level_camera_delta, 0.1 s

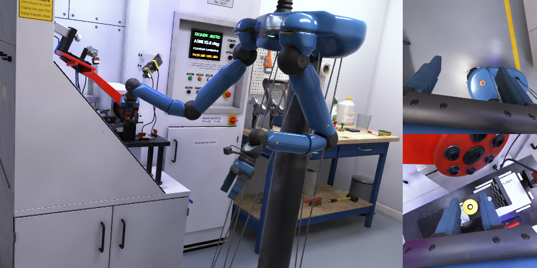R -354 386 2037, -17 80 57, 96 0 28, 34. L 156 492 1335, -39 90 -18, -18 12 98, 94. Base. Camera 1457, 2 21 98, 99 -11 0

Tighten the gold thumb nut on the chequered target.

R500503501471500492500 L500500501 B500500500
